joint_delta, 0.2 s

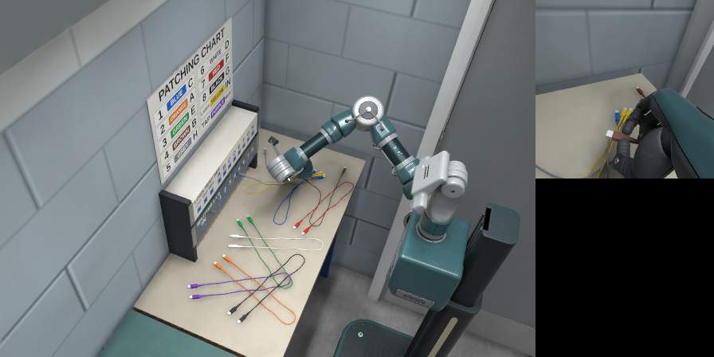R joints 121 28 -132 97 -87 110 16, 532 -261 104, 34 -41 -84, -67 -73 9, 0, tips 18 36 106, 18 56 108, 7 45 63, -10 43 56, -22 42 51. Torso joints 539. Base. Camera 166 935 1345, 25 -65 -72, -92 -40 4

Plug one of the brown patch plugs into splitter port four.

R499460524499458470436501t500505498i501494497m500500500r500500500l500500500 B500500500
